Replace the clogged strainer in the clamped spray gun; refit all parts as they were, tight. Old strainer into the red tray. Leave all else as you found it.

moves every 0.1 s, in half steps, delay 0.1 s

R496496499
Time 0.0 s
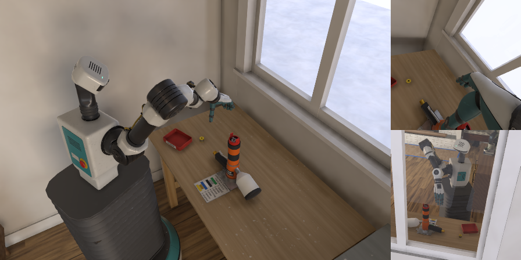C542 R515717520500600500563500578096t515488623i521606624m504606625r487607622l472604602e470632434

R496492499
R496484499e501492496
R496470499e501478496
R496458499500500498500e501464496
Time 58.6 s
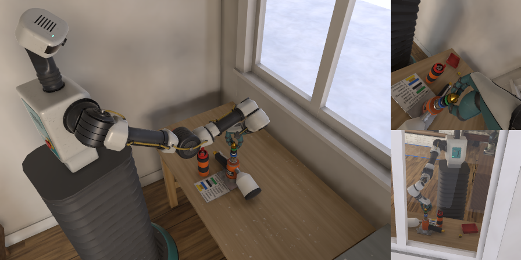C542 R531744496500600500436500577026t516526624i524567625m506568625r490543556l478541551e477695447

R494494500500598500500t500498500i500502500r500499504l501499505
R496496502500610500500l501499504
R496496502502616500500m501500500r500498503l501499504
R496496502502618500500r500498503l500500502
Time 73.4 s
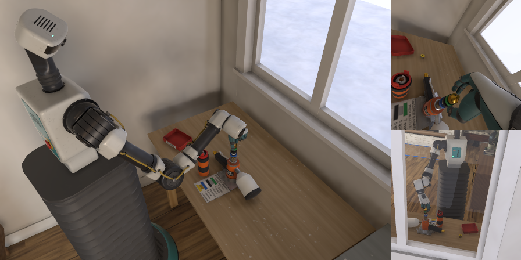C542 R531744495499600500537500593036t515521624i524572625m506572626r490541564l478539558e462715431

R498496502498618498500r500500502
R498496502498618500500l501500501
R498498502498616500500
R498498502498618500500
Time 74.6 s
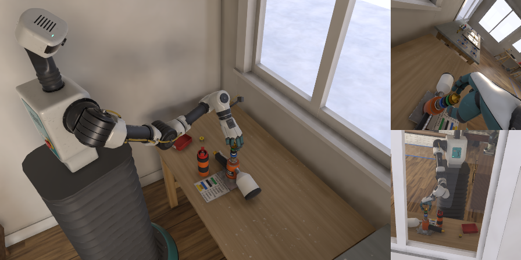C542 R531744496500600500540500408036t515521624i524572625m506572626r490541566l479539560e455701470

R496494500500538500500
R496494500
hold
hold
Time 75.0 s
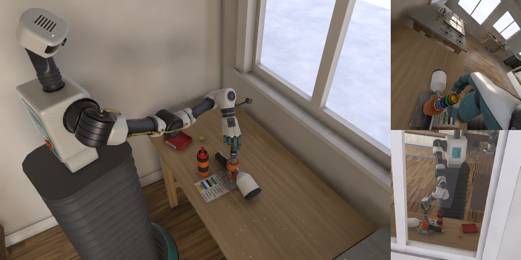C542 R531744495500600500517500402036t515521624i524572625m506572626r490541566l479539560e461691474

hold
R498496500500498500500t500506500i499494500m500492499
R498496500500496500500t500511500i499489500m500487499
R496496500500494498500t500511500i500489500m500489500
R496496500t500502500i500499500m500499500
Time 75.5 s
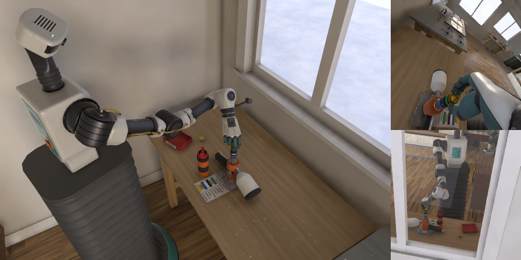C542 R531744495500600500519500402020t515528624i523564625m506564625r490541566l479539560e461691474

R496496500500496500500t501508497i499499499m500497498r500500498l500500498
R496498500500494500500t501516494i499495497m499494496r500500497
R496496500500478500500t500512496i499496498m499495497r500500497l501500497
R496496498500458500500t500513497i499494499m500493498r500500497
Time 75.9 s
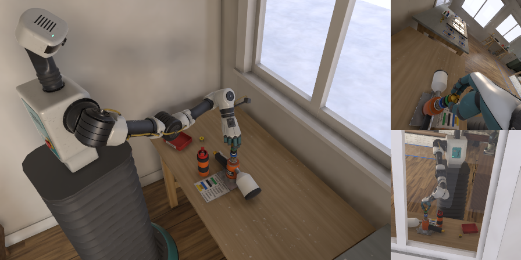C542 R531744496500600500523500403018t516530623i523563624m506563625r490541564l479539558e460693473

R498496498502430500500r500500497l501501497
R496496498502406500500t499512497r500500497
R496496500500390498500t500515496i499494498m500492497r500500497l500500498
R496496500498384498500t500517494i499493497m499491496r500501497l500500498
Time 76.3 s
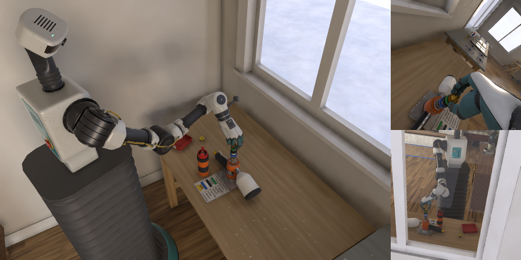C542 R531744495499600501568501427018t516530624i523563625m506563625r490541560l479540554e452706467

R498496500500382498500t500519493i499492497m499490496l500500498
R498496500500384500500r500501498l500501498
R498496498500384500500t499518494r499501498
R498496500500384498500l500501499
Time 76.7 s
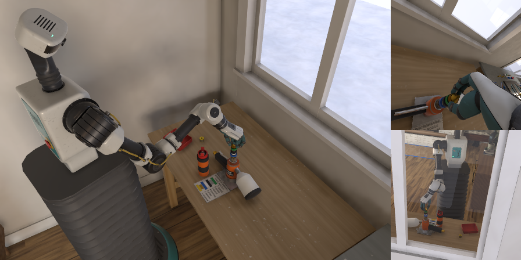C542 R531744495499600500600501498017t517531624i523563625m506563625r490542557l479540552e443718454

R498496500502384498500
R498496500502384500500
R500496500500382502500
R500496500500384502500
